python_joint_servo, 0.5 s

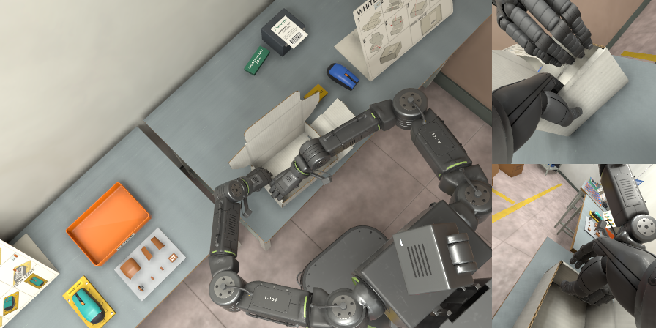R joints 77 23 -93 102 84 -43 -10, 432 91 107, 1 9 -100, 5 99 9, 33, tips 13 17 104, 17 62 105, 3 62 105, -11 63 102, -23 64 92. L joints 67 44 -86 85 118 -53 -74, 509 118 44, 4 -14 -99, 9 99 -14, 3, tips 13 -34 102, 14 -50 105, 3 -50 104, -10 -50 102, -22 -51 91. Torso joints 715. Base. Camera 214 311 1540, 25 -12 -96, -63 -77 -7
right.servo_j([1.352, 0.396, -1.627, 1.776, 1.461, -0.749, -0.181])
right.gripper.move(0.033)
right.move_thumb(0.013, 0.017, 0.104)
right.move_index(0.017, 0.062, 0.105)
right.move_middle(0.003, 0.062, 0.105)
right.move_ring(-0.011, 0.063, 0.102)
right.move_little(-0.023, 0.064, 0.092)
left.servo_j([1.170, 0.771, -1.502, 1.478, 2.052, -0.919, -1.292])
left.gripper.move(0.003)
left.move_thumb(0.013, -0.034, 0.102)
left.move_index(0.014, -0.050, 0.105)
left.move_middle(0.003, -0.050, 0.104)
left.move_ring(-0.010, -0.050, 0.102)
left.move_little(-0.022, -0.051, 0.091)
torso.move(0.715)
base.move(0.000, 0.000, 0.000)

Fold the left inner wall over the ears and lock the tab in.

right.servo_j([1.353, 0.403, -1.626, 1.784, 1.460, -0.750, -0.179])
right.move_little(-0.023, 0.065, 0.092)
left.servo_j([1.170, 0.775, -1.503, 1.487, 2.048, -0.915, -1.286])
left.gripper.move(0.000)
left.move_thumb(0.015, -0.059, 0.088)
left.move_index(0.017, -0.032, 0.097)
left.move_middle(0.004, -0.043, 0.101)
left.move_ring(-0.010, -0.047, 0.101)
left.move_little(-0.023, -0.050, 0.091)
